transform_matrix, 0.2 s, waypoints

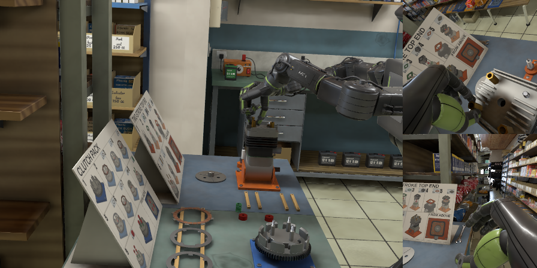R 540 -321 215, 48 62 -62, 86 -17 49, 47, tips 15 16 124, 21 78 126, 4 78 126, -13 78 122, -28 80 109. L 559 24 226, 0 0 -100, -86 51 0, 3, tips 15 -33 124, 16 -59 126, 6 -44 74, -10 -40 66, -22 -39 60. Base. Camera 733 1591 611, 0 -96 -27, -100 -1 5
right matrix: -0.201 0.856 0.477 0.540 0.766 -0.166 0.621 -0.321 0.610 0.490 -0.623 0.215; gripper: 0.047; thumb: 0.015 0.016 0.124; index: 0.021 0.078 0.126; middle: 0.004 0.078 0.126; ring: -0.013 0.078 0.122; little: -0.028 0.080 0.109
left matrix: -0.506 -0.863 -0.004 0.559 -0.863 0.506 -0.001 0.024 0.003 0.003 -1.000 0.226; gripper: 0.003; thumb: 0.015 -0.033 0.124; index: 0.016 -0.059 0.126; middle: 0.006 -0.044 0.074; ring: -0.010 -0.040 0.066; little: -0.022 -0.039 0.060
base: 0.000 0.000 0.000

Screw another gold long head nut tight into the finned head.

right matrix: -0.200 0.856 0.477 0.540 0.767 -0.166 0.620 -0.322 0.610 0.490 -0.623 0.215; index: 0.021 0.077 0.126
left matrix: -0.491 -0.871 -0.005 0.559 -0.871 0.491 0.000 0.023 0.002 0.004 -1.000 0.225; gripper: 0.000; thumb: 0.015 -0.036 0.124; index: 0.016 -0.058 0.125; middle: 0.007 -0.043 0.073; ring: -0.010 -0.040 0.065
